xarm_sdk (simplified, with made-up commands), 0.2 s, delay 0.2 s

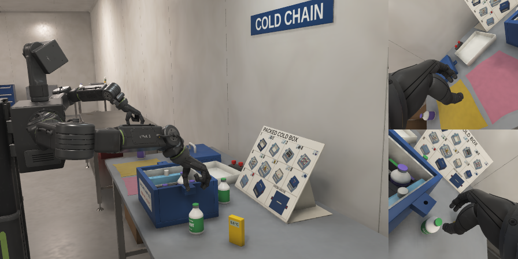R 509 -375 159, 0 0 -100, 100 1 0, 38, tips 13 14 104, 20 64 105, 5 64 105, -8 34 55, -18 33 50. L 446 293 259, 0 0 -100, -100 0 0, 34, tips 12 -16 104, 20 -62 105, 5 -63 105, -8 -34 55, -18 -33 50. Base. Camera 129 -1454 563, 33 93 -18, 94 -34 -4
right.set_servo_cartesian([508.9, -375.2, 159.4, -180.0, -0.2, 90.6])
right.set_gripper_position(400)
right.move_thumb(12.6, 13.9, 104.4)
right.move_index(19.7, 64.4, 105.2)
right.move_middle(5.2, 64.5, 105.4)
right.move_ring(-8.0, 33.9, 55.1)
right.move_little(-18.2, 32.6, 50.0)
left.set_servo_cartesian([445.6, 293.3, 258.8, 179.8, 0.0, -90.2])
left.set_gripper_position(357)
left.move_thumb(12.5, -16.2, 104.1)
left.move_index(20.2, -62.5, 104.7)
left.move_middle(5.3, -62.8, 104.9)
left.move_ring(-8.0, -34.3, 55.3)
left.move_little(-18.0, -33.0, 49.8)
base.move(0.0, 0.0, 0.0)

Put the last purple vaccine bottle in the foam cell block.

right.set_servo_cartesian([507.6, -378.1, 135.1, -180.0, -0.1, 90.5])
right.set_gripper_position(406)
right.move_thumb(12.7, 14.3, 104.4)
right.move_index(19.7, 63.9, 105.2)
right.move_middle(5.4, 64.8, 105.4)
right.move_ring(-8.0, 33.9, 55.2)
right.move_little(-17.8, 32.8, 49.2)
left.set_servo_cartesian([445.7, 293.5, 258.7, 179.8, -0.1, -90.2])
left.move_thumb(12.6, -16.4, 104.1)
left.move_index(20.2, -62.3, 104.6)
left.move_middle(5.3, -62.7, 104.9)
left.move_ring(-8.0, -34.3, 55.4)
left.move_little(-17.8, -33.0, 49.8)
